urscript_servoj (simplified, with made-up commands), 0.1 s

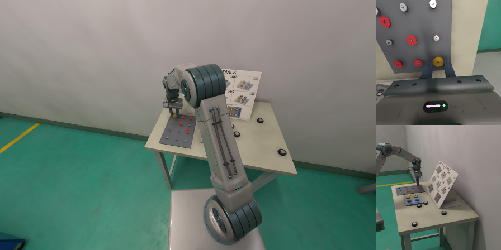R joints -22 36 -2 86 1 58 34, 592 209 29, 0 0 -100, 23 97 0, 27. Torso joints 422. Base. Camera 3 147 582, 67 -3 -74, -4 -100 0
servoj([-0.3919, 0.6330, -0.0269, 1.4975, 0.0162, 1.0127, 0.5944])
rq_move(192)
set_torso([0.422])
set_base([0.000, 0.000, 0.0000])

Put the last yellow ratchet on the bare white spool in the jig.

servoj([-0.3809, 0.5959, -0.0281, 1.5137, 0.0161, 1.0323, 0.5822])
rq_move(205)
set_base([0.000, 0.000, 0.0003])
